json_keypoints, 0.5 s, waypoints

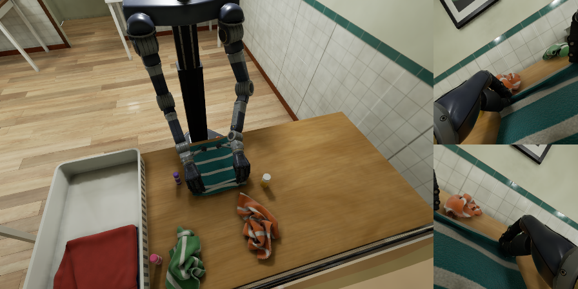R 663 -96 836, 67 18 -72, 73 0 68, 0, tips 16 44 124, 22 50 125, 5 54 125, -12 47 121, -28 49 110. L 659 94 830, 67 -17 -72, -73 0 -68, 0, tips 15 -40 125, 21 -54 126, 4 -52 126, -13 -47 122, -27 -49 110. Base. Camera 1058 -117 1733, -58 14 -80, 26 97 -1
{"right": {"points": [582.9, -117.2, 922.0, 656.1, -96.1, 828.7, 670.7, -96.1, 842.3], "thumb": [15.5, 44.1, 123.6], "index": [22.5, 49.7, 125.5], "middle": [4.6, 54.4, 125.5], "ring": [-12.1, 46.5, 121.4], "little": [-27.9, 49.3, 109.5]}, "left": {"points": [579.0, 114.5, 916.4, 652.1, 93.5, 823.1, 666.7, 93.5, 836.7], "thumb": [15.5, -40.1, 125.0], "index": [21.4, -53.8, 126.5], "middle": [4.2, -51.6, 125.6], "ring": [-12.6, -47.2, 121.9], "little": [-27.3, -48.7, 109.6]}, "base": [0.0, 0.0, 0.000]}

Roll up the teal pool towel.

{"right": {"points": [570.5, -116.9, 911.8, 643.7, -95.9, 818.5, 658.3, -95.9, 832.1], "thumb": [19.4, 72.5, 107.8], "index": [19.0, 33.1, 117.1], "middle": [4.9, 44.4, 120.7], "little": [-27.7, 49.7, 109.5]}, "left": {"points": [572.3, 115.2, 914.1, 645.4, 94.4, 820.8, 660.0, 94.4, 834.4], "thumb": [18.9, -73.3, 108.5], "index": [19.2, -32.9, 116.9], "middle": [4.8, -42.3, 120.6], "ring": [-12.6, -47.8, 121.8], "little": [-27.1, -49.1, 109.6]}, "base": [-0.2, 0.0, 0.000]}
